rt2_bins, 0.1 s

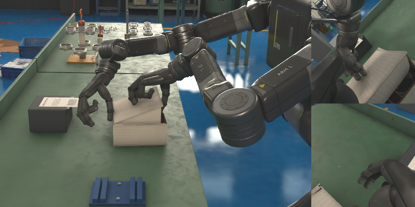R 594 -14 52, -27 44 -86, 93 35 -12, 41, tips 15 19 124, 24 75 125, 6 74 125, -10 40 66, -21 39 60. L 456 -25 95, 20 -8 -98, -91 35 -22, 63, tips 16 -7 125, 24 -86 125, 7 -85 124, -10 -40 63, -21 -39 57. Base. Camera 552 1104 548, -10 -92 -37, -100 9 3

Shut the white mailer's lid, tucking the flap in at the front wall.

0 128 128 128 128 128 128 141 128 128 129 128 128 128 128 128 128 128 128 128 128 128 128 128 128 128 128 128 128 126 128 128 128 128 128 128 128 128 128 128 128 128 128 128 128 128 128 128
